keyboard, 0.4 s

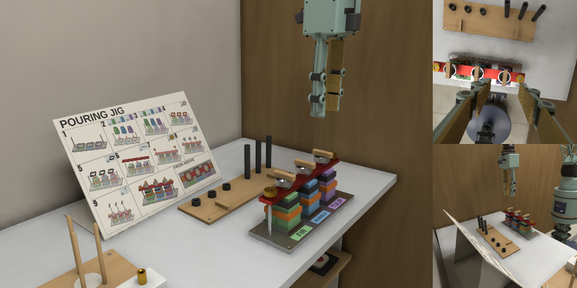R 260 189 825, 0 100 0, 69 0 72, 60. Camera 456, -1 32 95, 100 3 0

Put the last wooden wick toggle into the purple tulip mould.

esc
